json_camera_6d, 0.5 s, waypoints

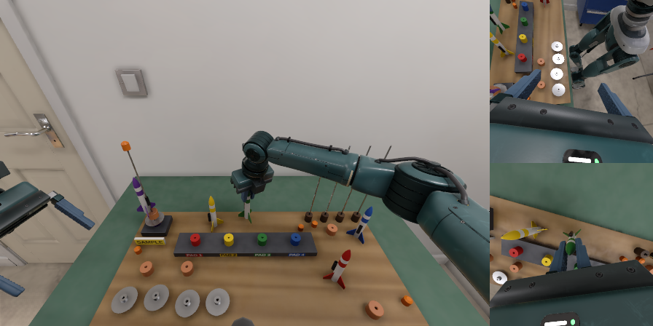R 9 104 617, -12 68 73, 88 -27 39, 16. L -324 152 338, 69 68 25, -26 55 -80, 110. Base. Head 0 35. Camera 576, 0 -82 -57
{"right": {"position": [0.009, 0.104, 0.617], "rotation": [-0.459, -0.686, 0.564, 0.880, -0.266, 0.392], "gripper": 0.016}, "left": {"position": [-0.324, 0.152, 0.338], "rotation": [0.682, -0.482, -0.550, -0.255, 0.548, -0.796], "gripper": 0.110}, "base": [0.000, 0.000, 0.000], "head": [-0.008, 0.611]}

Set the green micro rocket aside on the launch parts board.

{"right": {"position": [0.032, 0.116, 0.517], "rotation": [-0.100, -0.747, 0.657, 0.994, -0.053, 0.092], "gripper": 0.014}, "left": {"position": [-0.324, 0.152, 0.338], "rotation": [0.682, -0.482, -0.550, -0.255, 0.548, -0.796], "gripper": 0.110}, "base": [0.000, 0.000, 0.000], "head": [-0.009, 0.611]}
